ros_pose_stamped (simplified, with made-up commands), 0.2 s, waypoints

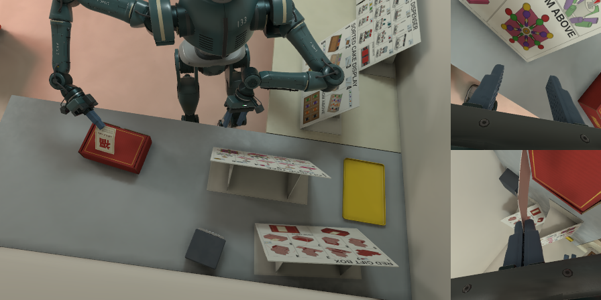R 339 -486 182, 76 53 -37, -57 28 -77, 0. L 385 6 158, 40 -30 -87, 16 -91 39, 56. Base. Camera 905 -206 1313, -33 13 -93, 17 98 8
right_pose: {position: {x: 0.3386, y: -0.4865, z: 0.1825}, orientation: {x: -0.593, y: 0.578, z: -0.103, w: 0.551}}
right_gripper: {position: 0.0002}
left_pose: {position: {x: 0.3853, y: 0.0059, z: 0.1576}, orientation: {x: 0.959, y: 0.118, z: 0.185, w: 0.182}}
left_gripper: {position: 0.0559}
base: {forward: 0.0000, left: 0.0000, turn_left: 0.000}

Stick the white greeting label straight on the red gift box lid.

right_pose: {position: {x: 0.3382, y: -0.4884, z: 0.1715}, orientation: {x: -0.594, y: 0.579, z: -0.102, w: 0.550}}
right_gripper: {position: 0.0001}
left_pose: {position: {x: 0.3850, y: 0.0061, z: 0.1577}, orientation: {x: 0.959, y: 0.118, z: 0.185, w: 0.182}}
base: {forward: 0.0000, left: -0.0001, turn_left: 0.000}
